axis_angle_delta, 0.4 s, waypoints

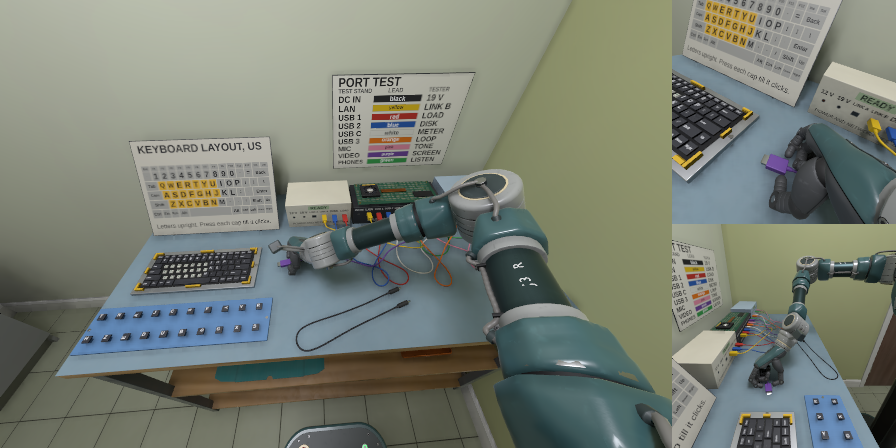R 543 109 -3, -7 40 -91, 99 17 0, 15, tips 17 26 106, 17 68 108, 7 43 74, -10 41 66, -21 40 59. Base. Head -4 45. Camera 135 -8 572, 70 -5 -71, -7 -100 0

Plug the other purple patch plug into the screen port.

position: -0.1 0.0 0.1; rotation: -0.78 -0.17 -0.60 0.1; gripper: 0.9; thumb: 0.0 0.4 0.0; index: 0.0 -0.5 0.0; middle: 0.0 0.0 -0.1; ring: 0.0 0.0 0.0; little: 0.0 0.0 0.0
base: 0.0 0.0 0.0
